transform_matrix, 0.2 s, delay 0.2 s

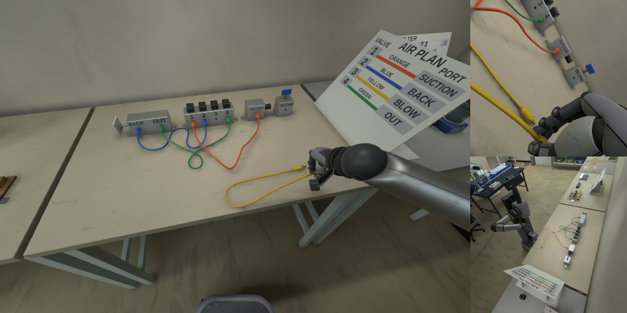R 454 -233 949, 8 -14 -99, 98 20 5, 7, tips 13 26 105, 20 42 105, 6 48 106, -8 35 49. Base. Head 0 49. Camera 127 -1 1385, 66 0 -75, 0 -100 0
matrix: -0.187 0.979 0.078 0.454 0.970 0.196 -0.143 -0.233 -0.155 0.049 -0.987 0.949; gripper: 0.007; thumb: 0.013 0.026 0.105; index: 0.020 0.042 0.105; middle: 0.006 0.048 0.106; ring: -0.008 0.035 0.049
base: 0.000 0.000 0.000
head: 0.002 0.850

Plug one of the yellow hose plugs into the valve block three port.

matrix: -0.187 0.979 0.079 0.454 0.970 0.197 -0.143 -0.233 -0.156 0.050 -0.987 0.948; gripper: 0.000; thumb: 0.013 0.033 0.103; index: 0.019 0.039 0.104; middle: 0.005 0.043 0.104
base: 0.034 -0.031 0.123
head: 0.003 0.850
